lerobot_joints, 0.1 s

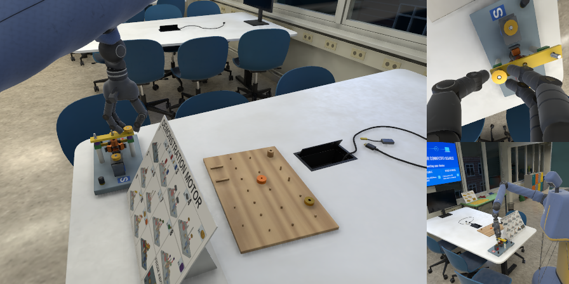R joints 113 21 -118 110 -64 13 62, 698 -25 149, 0 0 -100, -43 90 0, 31, tips 0 -28 177, 15 26 178, -15 26 179. Torso joints 620. Base. Camera 123 -710 650, 71 42 -56, 51 -86 -1
{"j1.pos": 113.0, "j2.pos": 20.6, "j3.pos": -118.3, "j4.pos": 110.1, "j5.pos": -64.2, "j6.pos": 13.2, "j7.pos": 61.7, "grip.pos": 20, "thumb_x.pos": 0.0, "thumb_y.pos": -27.6, "thumb_z.pos": 176.7, "index_x.pos": 15.2, "index_y.pos": 25.7, "index_z.pos": 177.8, "middle_x.pos": -15.2, "middle_y.pos": 26.0, "middle_z.pos": 178.6, "t1.pos": 619.6, "forward.pos": 0.0, "left.pos": 0.0, "turn_left.pos": 0.0}

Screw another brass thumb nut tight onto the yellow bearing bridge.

{"j1.pos": 114.4, "j2.pos": 19.7, "j3.pos": -120.3, "j4.pos": 110.3, "j5.pos": -62.2, "j6.pos": 13.5, "j7.pos": 37.4, "grip.pos": 20, "thumb_x.pos": 0.0, "thumb_y.pos": -27.1, "thumb_z.pos": 177.0, "index_x.pos": 15.2, "index_y.pos": 25.8, "index_z.pos": 177.7, "middle_x.pos": -15.2, "middle_y.pos": 25.3, "middle_z.pos": 178.5, "t1.pos": 620.2, "forward.pos": 0.0, "left.pos": -0.1, "turn_left.pos": 0.0}
